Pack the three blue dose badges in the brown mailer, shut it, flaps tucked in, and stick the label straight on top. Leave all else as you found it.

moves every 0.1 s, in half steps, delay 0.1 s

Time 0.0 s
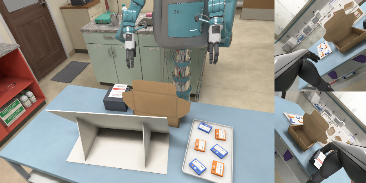C538 R484619473500600500484500401096t515488623i521606624m504606625e467614552 L580613454500600500517500599096t515512623i521394624m504394625e616620511

hold
B501502496
B504506486
B507511473
B511517460
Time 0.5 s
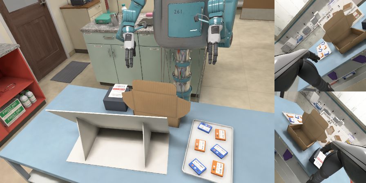C538 R483619475500600500481500402096t515488623i521606624m504606625e468614553 L578613453500600500519500598096t515512623i521394624m504394625e616620509

B515522449
B518526439
B520528432
B521530428
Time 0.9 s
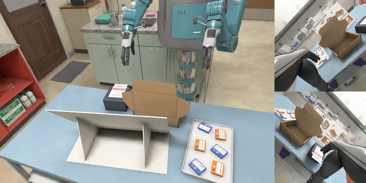C538 R479619481500600500465500406096t515488623i521606624m504606625e477614560 L570613444500600500535500594096t515512623i521394624m504394625e616620495

B522531426
B521530427
B520529430
B519527436
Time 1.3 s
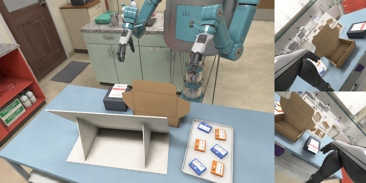C538 R476619491500600500445500417096t515488623i521606624m504606625e491614568 L556613434500600500555500583096t515512623i521394624m504394625e612620473

B516523445
B513519455
B509514466
B506508479
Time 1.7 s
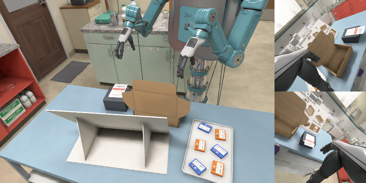C538 R475619498500600500432500426096t515488623i521606624m504606625e503614572 L545613429500600500568500573096t515512623i521394624m504394625e606620458

hold
hold
hold
hold
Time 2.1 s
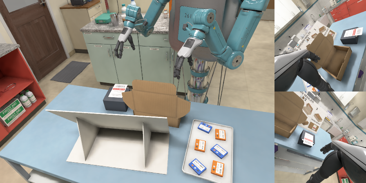C538 R474619499500600500431500428096t515488623i521606624m504606625e506614573 L543613429500600500570500572096t515512623i521394624m504394625e604620455

hold
hold
hold
hold
R500506500 L500506500e498506504
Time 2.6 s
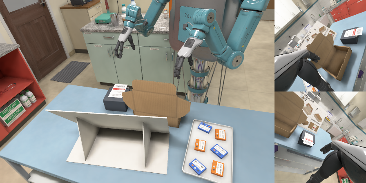C538 R474619499500600500431500428096t515488623i521606624m504606625e506614573 L543613429500600500570500572096t515512623i521394624m504394625e605620455

R500520500e494516505 L500520500e494522512
R500538500e490528507 L500538500e492538516
R500548500e492536509 L500548500e495548516
R500550500e494538509 L500550500e496548518
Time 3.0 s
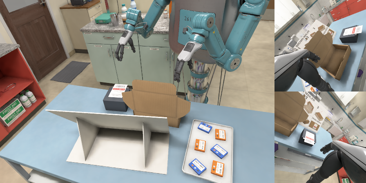C538 R474625499500600500431500428096t515488623i521606624m504606625e505617574 L543619429500600500570500572096t515512623i521394624m504394625e604625457

R500546500e492536509 L500544500e492546516
R500532500e485534504 L500532500e483540510
R500514500e486518501 L500516500e484524512
hold
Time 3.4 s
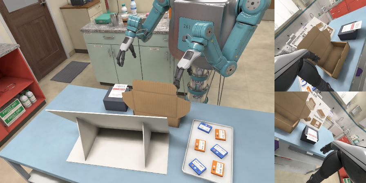C538 R474633499500600500431500428096t515488623i521606624m504606625e503625576 L543627429500600500570500572096t515512623i521394624m504394625e602634460

hold
hold
hold
L516504478500502500500t500498501i500502501m500502500e523502470
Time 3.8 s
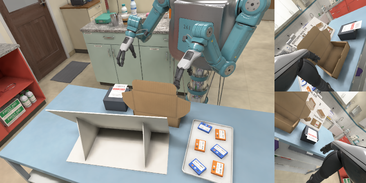C538 R475633499500600500431500428096t515488623i521606624m504606625e502626576 L543627429500600500570500572096t515512623i521394624m504394625e601635461

L535508454500506500500t500493501i500507501m500508500e548504437
L554510432500508500500t500489501i500511501m500512500e573502415
L561512422500508500500t500487500i500513500m500512500e591494409
L557506412500508500500t500488500i500511500m500512500e586484418
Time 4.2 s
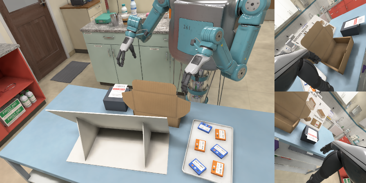C538 R475633499500600500431500428096t515488623i521606624m504606625e502626576 L551629418500600500573500569084t515503624i521405626m504404625e610636450

L546498408500508500500t500488500i500511500m500512500e558480437
L522482406500508500500t500493500i500505500m500511500
L496468405500508500500t500494500i500504500m500505500
L476466405500508500500m500501500
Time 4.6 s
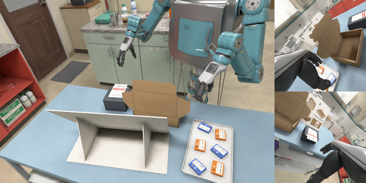C538 R475633499500600500431500428096t515488623i521606624m504606625e502626576 L558627399500600500577500564058t515490624i521416626m504418625e622632435

L468472404500508500500t500486499i500510499m500503499
L464482402500506500500t499500500i500501500m500501500
L461492402498506501500t500490499i500507499m500505499
L461502402498506501500t500505500i500498500m500500501
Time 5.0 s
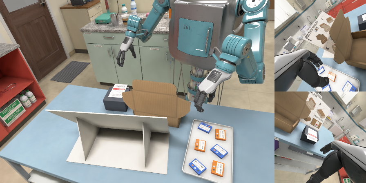C538 R475633499500600500431500428096t515488623i521606624m504606625e502626576 L552621378501600501580499560048t515483624i521421625m504420625e615622422

L461508402498506501500
L461508402498506501500
L462514406497506500500
L468538421497504500500
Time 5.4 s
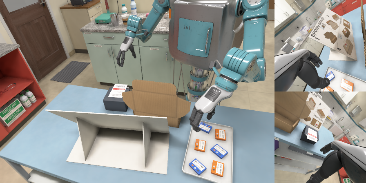C538 R475633499500600500431500428096t515488623i521606624m504606625e502626576 L544623357500600501583499556051t515486624i521420625m504420626e608612413

L476566441497504500500
L486590468
L494602489
L498602501
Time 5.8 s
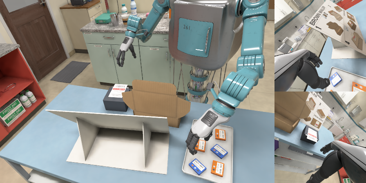C538 R474633499500600500431500428096t515488623i521606624m504606625e502626576 L540634346501600501584499554051t515487624i521420625m504420626e604606410

L500590503
L500572503498500501500
L501552502
L500528500
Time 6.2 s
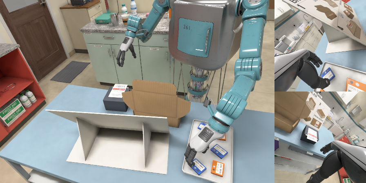C538 R474633499500600500431500428096t515488623i521606624m504606625e502626576 L539654346500600500584500554051t515487624i521420625m504420626e604611413

hold
hold
hold
L500518500
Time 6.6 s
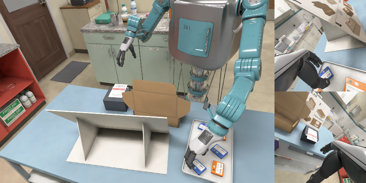C538 R474633499500600500431500428096t515488623i521606624m504606625e502626576 L539656346500600500584500554051t515487624i521420625m504420626e604611414

L500536500
L500540500
L503534500
L501520502
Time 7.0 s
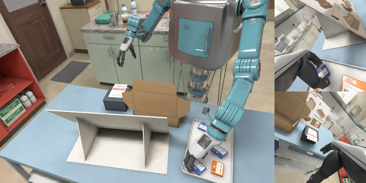C538 R474633499500600500431500428096t515488623i521606624m504606625e502626576 L539663346500600500584500554051t515487624i521420625m504420626e604612414

L500508500
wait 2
Lt500497500i500502500m500503499
Lt500491500i500508500m500509499
Lt500498500i500502500m500501500
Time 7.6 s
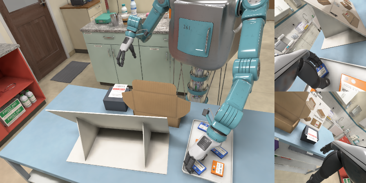C538 R474633499500600500431500428096t515488623i521606624m504606625e502626576 L540665346500600500584500554048t515485624i521421625m504422625e603612415

Lt500495500i500503500m500501500
Lt501491499i500505500m500502500
Lt501489498i500507499
L500496500m500504499
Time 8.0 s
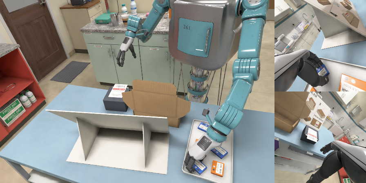C538 R474633499500600500431500428096t515488623i521606624m504606625e502626576 L540665346500600500584500554037t516478624i521425625m504426625e603612415

L500474500500498500500t500492499i500507499m500505499
L501444502500494500500
L504420509500490500500
L510410523500488500500m500503499
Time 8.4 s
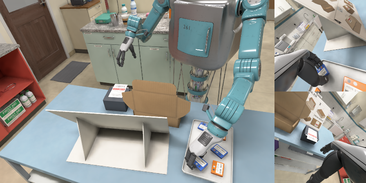C538 R474633499500600500431500428096t515488623i521606624m504606625e502626576 L540659347500600500583500556036t515478624i521427625m504427625e604612415

L520430550500484500500
L529460578502480499500e534554545
L535482594502480499500e536560558
L537492600502482499500
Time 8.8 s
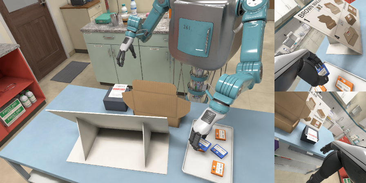C538 R475633499500600500431500428096t515488623i521606624m504606625e502626576 L544644359500600500575500566036t515478624i521427625m504427625e610619420

L537496600502482499500
L537498600502480499500
L536498601502480499500
L534498602502482499500
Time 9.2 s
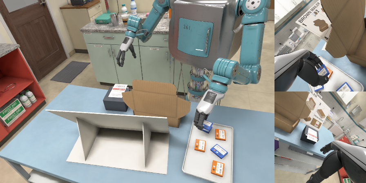C538 R474633499500600500431500428096t515488623i521606624m504606625e502626576 L553643380500600499565501576036t515478624i521427625m504427625e618630433

L525498604502482499500e526524555
L509498601502480499500e520516537
L473498590502482499500e494504512
L438500574502484499500e461494492
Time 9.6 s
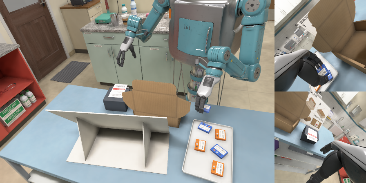C538 R475633499500600500431500428096t515488623i521606624m504606625e502626576 L556642401500600499553501585036t515478624i521427625m504427625e624636444

L412500553502488499500e438484471
L400500540503490500500e429474458
L398500531501492502500e420470467
L400500530500492500500e414474495
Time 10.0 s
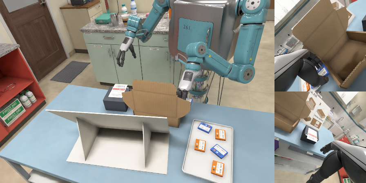C538 R474633499500600500431500428096t515488623i521606624m504606625e502626576 L538642412500600500545500589036t515478624i521427625m504427625e613633439

L398500531500492500500e408476517
L397498533501492502500e411470522
L397498533501492502500e416458505
L401502532500492503500e423446490
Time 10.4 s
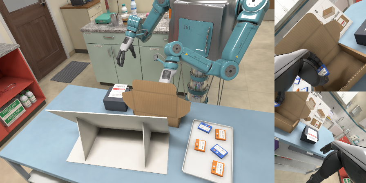C538 R474633499500600500431500428096t515488623i521606624m504606625e502626576 L519642418501600500540499592036t515478624i521427625m504427625e594626440

L410518527498494501500e432444486
L421536522501494502500e446448491
L450560513501496502500e470468490
L478574504e494488489
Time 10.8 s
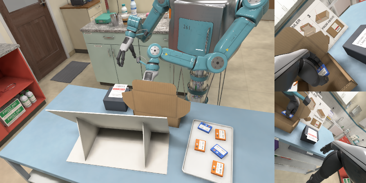C538 R474633499500600500431500428096t515488623i521606624m504606625e502626576 L498647424501600500534500594036t515478624i521427625m504427625e579615439

L498574497e506498488
L500558497e506498488
L500546500e503496490
L500536500e501496492
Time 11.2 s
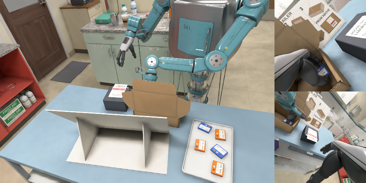C538 R475633499500600500431500428096t515488623i521606624m504606625e502625576 L496661424501600500534500594036t515478624i521427625m504427625e578613437

L502520499e501496494
hold
L500500500
hold
Lt501493499i500504500m500502500
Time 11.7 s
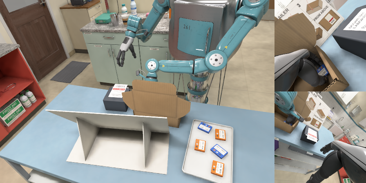C538 R475633499500600500431500428096t515488623i521606624m504606625e502625576 L497665424500600500534500594036t515478624i521427625m504427625e578612436

L500498500t500498500i500501500m500501500
L500494500t500501500i500499500m500499500e498494491
L500484500t500501500m500499500e497484482
L498470501t500502500i500498500m500498500e494476475
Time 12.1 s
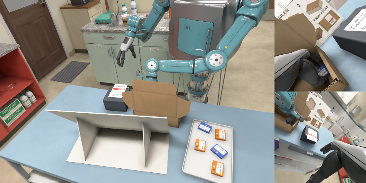C538 R475633499500600500431500428096t515488623i521606624m504606625e502626576 L497664424500600500534500594038t515479624i521426625m504427625e578611435

L500446500t500502500i500497500m500497500e493468470
L504424499t500506500i500494500m500494500e497468470
L518412497t500508500i500494500m500494500e508474464
L538420491502502499500m500495500
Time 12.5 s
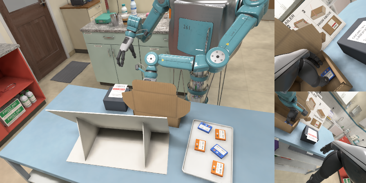C538 R474633499500600500431500428096t515488623i521606624m504606625e502625576 L497653424500600500534500594045t515482624i521422625m504423625e577606429

L566450481502506499500
L590480473500508500500i500499500
L600498470500508500500
L603500470500508497500
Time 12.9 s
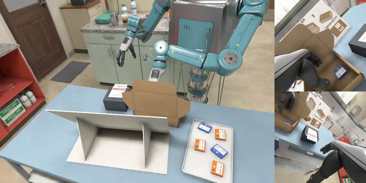C538 R474633499500600500431500428096t515488623i521606624m504606625e502626576 L509642420499600500538500593055t515488624i521418625m504418625e588606419

L602502469500508497500e601502454
L602502469500508497500e606494458
L604502469502508499500e609492465
L602502469502508499500e613488470
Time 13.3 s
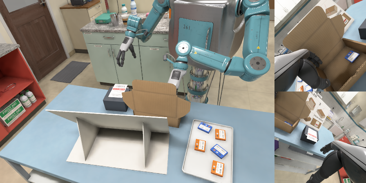C538 R474633499500600500431500428096t515488623i521606624m504606625e502625576 L531642414500600500543500590056t515488624i521418625m504418625e609607409

L599502465502508499500e615476476
L594502459500510500500e619466485
L584504442499516498500e618460494
L569506426500520497500
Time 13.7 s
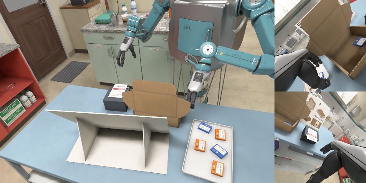C538 R474633499500600500431500428096t515488623i521606624m504606625e502625576 L552642406499600500549500587056t515488624i521418625m504418625e634602404

L545508411502524499500
L525510401500526500500
L515510396498528501500
L509510396500528500500
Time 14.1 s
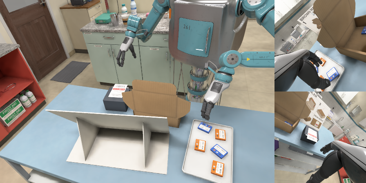C538 R475633499500600500431500428096t515488623i521606624m504606625e502625576 L563644389501600500564499577056t515488624i521418625m504418625e652592404

L508510394501528502500
L509514398500526503500
L506528415498522501500
L504542439498516501500
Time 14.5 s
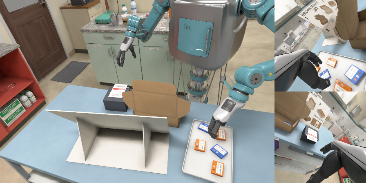C538 R474633499500600500431500428096t515488623i521606624m504606625e502625576 L565646366500600501578499563056t515488624i521418625m504418625e653588403

L503546468497510500500
L502542489
L500526500
L500510503500500500500
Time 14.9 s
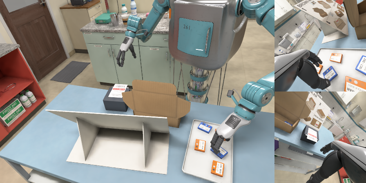C538 R474633499500600500431500428096t515488623i521606624m504606625e502625576 L565654358500600500583500556056t515488624i521418625m504418625e649591402

hold
hold
L500518500
L500536500
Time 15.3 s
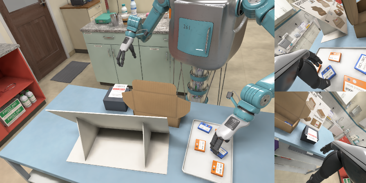C538 R474633499500600500431500428096t515488623i521606624m504606625e502625576 L565657358500600500583500556056t515488624i521418625m504418625e649592402

L500540500
L500534500
L500520500
hold
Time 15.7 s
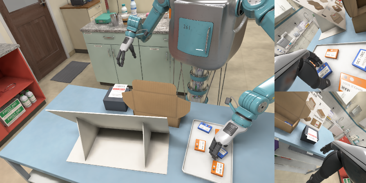C538 R474633499500600500431500428096t515488623i521606624m504606625e502625576 L565664358500600500583500556056t515488624i521418625m504418625e647595403

hold
Lt500497500i500503500m500503500
Lt500491500i500508500m500508500
Lt500488500i500512500m500512500
Lt500496500i500504500m500504500
Lt500496499i500503499m500501499
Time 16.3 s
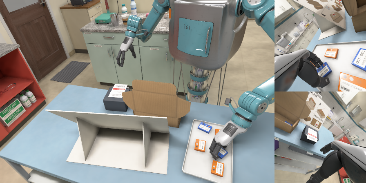C538 R474633499500600500431500428096t515488623i521606624m504606625e502625576 L565665358500600500583500556045t515483624i521424626m504423625e647595403

Lt501492499i499505499m500501499
L500496500t501490498i499506499m500503499
L500472500500496500500
L500442500500494500500t500491499i500507499m500504500
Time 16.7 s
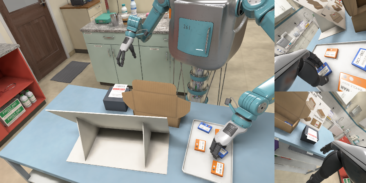C538 R474633499500600500431500428096t515488623i521606624m504606625e502625576 L565665358500600500583500556037t515479624i521427625m504426625e647595403

L500418510500490500500e523462490
L498410527500486500500
L496430558500480500500t501490498
L492458586500478500500
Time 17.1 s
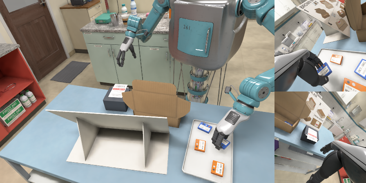C538 R475633499500600500431500428096t515488623i521606624m504606625e502626576 L565649361500600500579500562036t515479624i521428625m504427625e651589402

L491482602502476499500
L491492607503474500500
L489494608501474502500
L485496606500476500500
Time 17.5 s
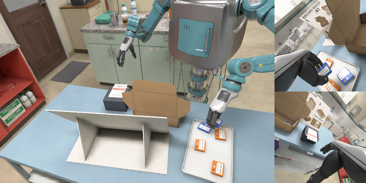C538 R475633499500600500431500428096t515488623i521606624m504606625e502626576 L564643378500600500568500573036t515478624i521428625m504427625e653590403

L470496600502476499500
L449498591502476499500e407556503
L424498572502480499500
L408500554502484499500
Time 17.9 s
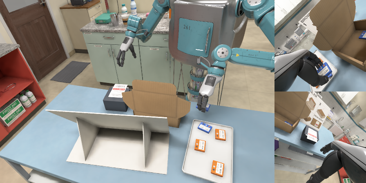C538 R475633499500600500431500428096t515488623i521606624m504606625e502626576 L557642402499600500552501586036t515478624i521428625m504427625e641600404

L401500542502488499500
L398500534499488498500
L397500530499488498500
L397502530500490500500e391500535
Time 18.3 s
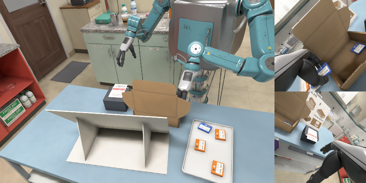C538 R475633499500600500431500428096t515488623i521606624m504606625e502626576 L537642412500600500542500591036t515478624i521428625m504427625e615608408

L403514528501490502500e406498538
L417532523500492503500e424502542
L447558512498494501500e459514536
L477576502e489522526
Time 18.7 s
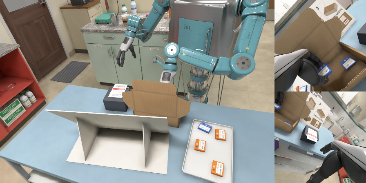C538 R474633499500600500431500428096t515488623i521606624m504606625e502625576 L517645417501600501535499594036t515478624i521428625m504427625e594608417

L495574496e506524515
L499562496e510518513
L499548498e507514510
L500538500
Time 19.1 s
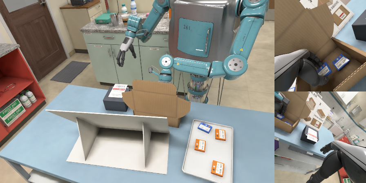C538 R475633499500600500431500428096t515488623i521606624m504606625e502626576 L513660417501600500534500594036t515478624i521428625m504427625e592612421

L502522499
L502506499
hold
Lt500491498m500504498
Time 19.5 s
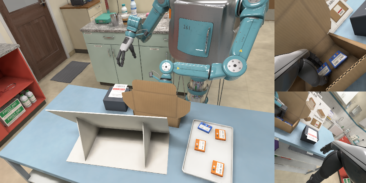C538 R474633499500600500431500428096t515488623i521606624m504606625e502626576 L513665417500600500534500594036t515478624i521428625m504427625e593614422

Lt500493499i500505499m500503499
Lt500498500i500502500m500501500
L500494500t500501500i500499500m500499501
L500480500i500498500m500498500
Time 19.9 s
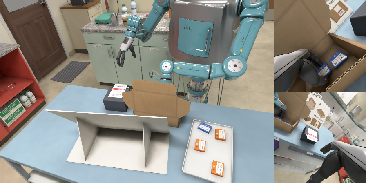C538 R474633499500600500431500428096t515488623i521606624m504606625e502626576 L513665417500600500534500594037t515479624i521428625m504427625e593614422

L500462500t500501500i500498500m500498500
L501436502t500502500i500497500m500497500
L506414501500502500500t500506500i500495500m500495500
L528414494500510500500t500509500i500492500m500492500e521472462
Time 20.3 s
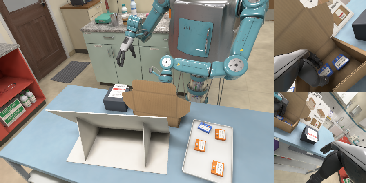C538 R474633499500600500431500428096t515488623i521606624m504606625e502626576 L513659417500600500534500594040t515480624i521426625m504425625e593612421

L556430485500520500500t500507500e554474449
L585460476502528499500e594484445
L603486470502534499500e623488447
L610502470502538499500e641482454
